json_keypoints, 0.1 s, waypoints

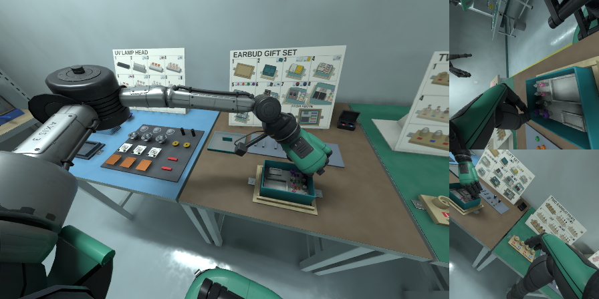R 302 -422 235, 0 0 -100, 98 21 0, 96, tips 15 -12 123, 21 106 124, 4 106 125, -13 107 122, -28 104 102. L 476 -66 78, 49 -33 -81, 65 75 9, 0, tips 15 -41 125, 16 -53 126, 6 -44 73, -10 -40 64, -22 -39 58. Base. Camera 169 32 426, 63 30 -72, 36 -93 -8
{"right": {"points": [301.9, -422.0, 355.0, 245.3, -434.3, 234.9, 358.6, -409.6, 235.0], "thumb": [15.1, -12.1, 123.0], "index": [21.1, 105.7, 124.2], "middle": [4.0, 106.4, 125.3], "ring": [-12.5, 106.8, 121.6], "little": [-28.1, 104.4, 102.2]}, "left": {"points": [417.4, -26.5, 175.0, 482.9, -58.2, 79.1, 469.8, -73.2, 77.2], "thumb": [15.0, -41.5, 124.6], "index": [16.3, -53.4, 126.0], "middle": [6.2, -43.8, 72.6], "ring": [-9.7, -40.4, 64.3], "little": [-21.5, -39.4, 58.1]}, "base": [0.0, 0.0, 0.000]}

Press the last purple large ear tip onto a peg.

{"right": {"points": [301.6, -421.6, 355.0, 246.2, -433.9, 234.4, 359.5, -409.2, 235.6], "thumb": [14.9, -12.0, 123.1], "index": [21.1, 105.6, 124.3], "middle": [3.9, 106.3, 125.3], "ring": [-12.6, 106.7, 121.6], "little": [-28.2, 104.3, 102.2]}, "left": {"points": [416.6, -27.0, 162.7, 482.2, -58.5, 66.8, 468.9, -73.8, 64.8], "thumb": [15.0, -47.2, 122.6], "index": [17.3, -47.4, 123.9], "middle": [6.3, -43.8, 69.6], "ring": [-9.7, -40.4, 62.3], "little": [-20.5, -39.4, 56.1]}, "base": [-0.2, -0.3, 0.000]}
